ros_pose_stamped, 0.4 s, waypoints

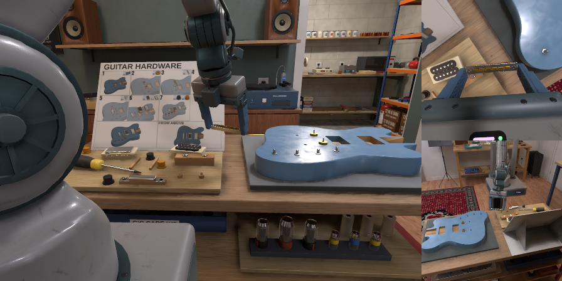R 487 -147 979, 31 -16 -94, -48 -88 -1, 86. Camera -96 -152 1134, 95 7 -31, 7 -100 -2
pose: {position: {x: 0.4866, y: -0.1471, z: 0.9789}, orientation: {x: 0.953, y: -0.246, z: 0.171, w: 0.037}}
gripper: {position: 0.0856}

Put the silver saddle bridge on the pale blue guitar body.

pose: {position: {x: 0.5261, y: -0.2546, z: 0.9857}, orientation: {x: 0.864, y: -0.460, z: 0.203, w: 0.003}}
gripper: {position: 0.0801}
